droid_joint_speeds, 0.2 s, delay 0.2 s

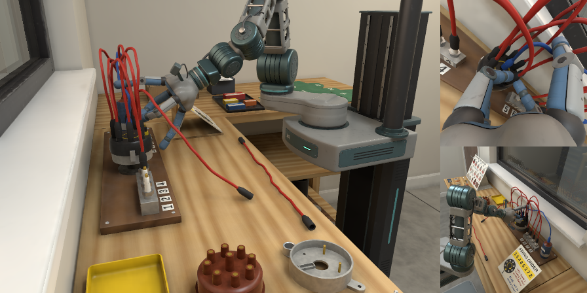R joints 54 -97 13 129 40 -9 127, 625 15 1011, 86 -5 -50, -7 -100 -2, 6, tips 0 -13 156, 100 0 155, 0 12 155, -97 0 156. Torso joints 574. Base. Camera 755 963 1283, -32 -88 -36, -94 34 -2

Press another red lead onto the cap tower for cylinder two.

[0.00, 0.24, -0.14, -0.21, -0.38, 0.44, -0.37, 0.88, 0.000, -0.050, 0.020, 0.054, 0.000, -0.040, 0.000, 0.064, 0.029, -0.047, 0.000, -0.033, 0.000, 0.000, 0.000, 0.00]
